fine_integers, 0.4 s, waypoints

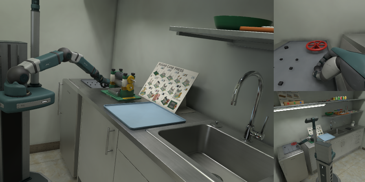R -27 825 871, -53 43 -73, 62 78 0, 9, tips 15 30 124, 15 64 125, 6 44 70. Base. Camera 1305 -663 1371, -53 81 -25, 81 57 12
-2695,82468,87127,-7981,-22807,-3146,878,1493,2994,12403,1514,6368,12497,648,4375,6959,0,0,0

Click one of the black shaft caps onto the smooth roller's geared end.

-1528,82505,92279,-8834,-21518,-3226,0,1570,3983,12154,1652,5351,12208,649,4377,6619,0,0,0
